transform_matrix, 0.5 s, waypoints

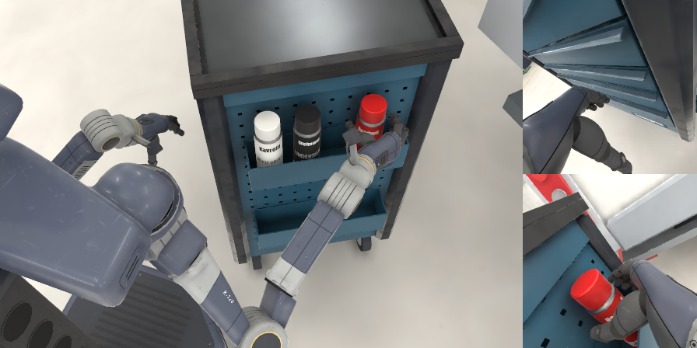R 522 -489 824, 84 43 -33, 45 -89 0, 80, tips 15 -1 125, 21 94 126, 4 94 126, -13 94 122, -27 95 107. L 398 -25 695, 4 -5 -100, -99 15 -4, 96, tips 15 12 123, 21 -106 124, 4 -106 125, -13 -107 122, -28 -104 102. Camera -208 -549 1717, 50 23 -84, 34 -94 -5
right matrix: 0.298 0.452 0.841 0.522 0.153 -0.892 0.426 -0.489 0.942 0.001 -0.334 0.824; gripper: 0.080; thumb: 0.015 -0.001 0.125; index: 0.021 0.094 0.126; middle: 0.004 0.094 0.126; ring: -0.013 0.094 0.122; little: -0.027 0.095 0.107
left matrix: -0.153 -0.987 0.037 0.398 -0.987 0.151 -0.053 -0.025 0.047 -0.045 -0.998 0.695; gripper: 0.096; thumb: 0.015 0.012 0.123; index: 0.021 -0.106 0.124; middle: 0.004 -0.106 0.125; ring: -0.013 -0.107 0.122; little: -0.028 -0.104 0.102

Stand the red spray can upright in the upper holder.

right matrix: 0.309 0.453 0.837 0.459 0.158 -0.892 0.424 -0.522 0.938 0.002 -0.347 0.842; gripper: 0.081; thumb: 0.015 -0.002 0.124; index: 0.021 0.095 0.126; middle: 0.004 0.095 0.126; ring: -0.013 0.095 0.122; little: -0.028 0.095 0.107
left matrix: -0.153 -0.987 0.038 0.397 -0.987 0.151 -0.054 -0.025 0.048 -0.046 -0.998 0.695
